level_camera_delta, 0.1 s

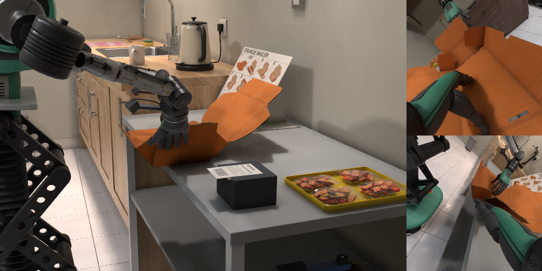R -87 415 1258, 5 100 -5, -18 6 98, 29, tips 56 104 74, 27 144 97, 5 152 104, -18 145 97, -39 123 86. L -107 466 1624, 4 100 -5, -33 6 94, 96, tips 14 18 120, 21 -104 125, 4 -106 125, -12 -107 122, -28 -104 102. Base. Camera 1249, 0 26 96, 100 0 0

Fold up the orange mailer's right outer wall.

R491496545490506504501t500500500i500499501m499501498r500500500l499501499 L495519504505501504497t498497501i500498500m501512503r500500500l500500500 B500500500
